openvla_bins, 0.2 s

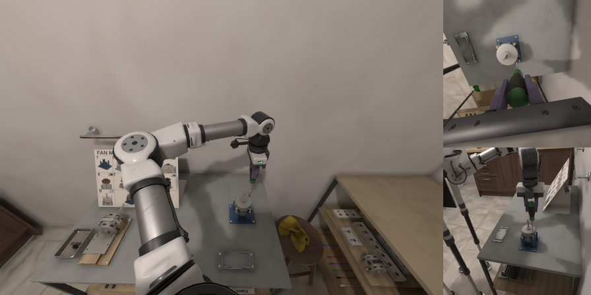R 130 103 614, 0 81 58, -4 -58 81, 31. Base. Camera 706, 0 -81 -58

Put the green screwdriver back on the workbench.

114 113 127 128 143 139 0 128 128 128
